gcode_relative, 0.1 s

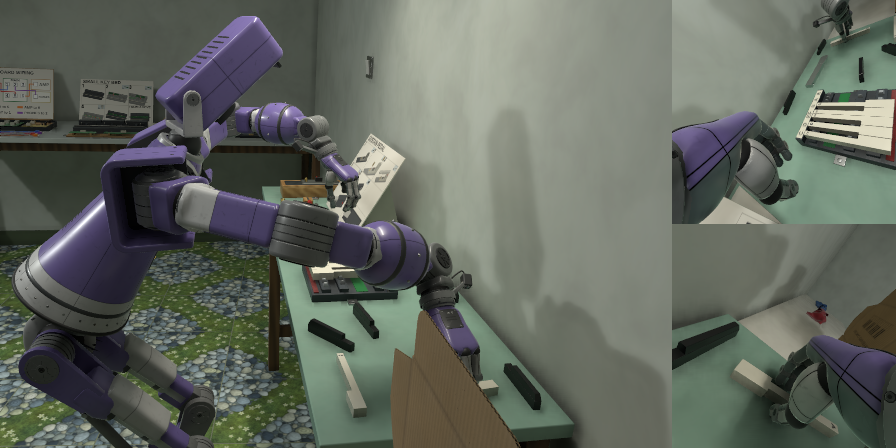R 589 -431 840, 2 -16 -99, 11 -98 16, 26, tips 15 26 124, 24 67 125, 6 67 125, -10 40 66. L 499 234 972, 0 0 -100, -76 65 0, 26, tips 15 -26 124, 24 -67 125, 6 -68 126, -10 -40 66. Base. Camera 191 -1229 1415, 19 93 -32, 98 -18 5

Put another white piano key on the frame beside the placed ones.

T1 G91 G1 X0.0 Y0.0 Z0.0 A0.0 B0.0 C0.0 S17.3
T2 G91 G1 X0.0 Y0.0 Z0.0 A0.0 B0.0 C0.0 S27.1
